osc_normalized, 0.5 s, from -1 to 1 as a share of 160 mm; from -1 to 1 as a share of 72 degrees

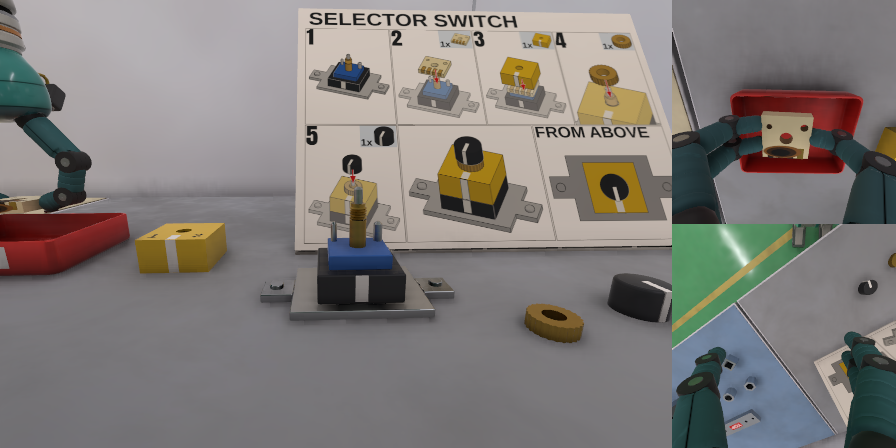R 489 -235 176, 0 0 -100, 0 100 0, 126, tips 0 -75 146, 12 74 147, -12 74 147. L 306 462 39, 0 -1 -100, 48 -88 0, 42, tips 0 32 130, 12 -27 131, -12 -27 131. Base. Camera 172 42 105, 86 44 -24, 45 -89 0

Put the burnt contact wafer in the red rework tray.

[0.000, 0.000, 0.000, 0.000, 0.000, 0.000, -1.00, 0.000, 0.000, 0.000, 0.000, 0.000, 0.000, 0.000, 0.000, 0.000, -0.055, -0.104, 0.005, 0.000, 0.000, 0.014, 0.57, 0.000, 0.000, 0.000, 0.000, 0.000, 0.000, 0.000, 0.000, 0.000, 0.000, 0.000, 0.000]
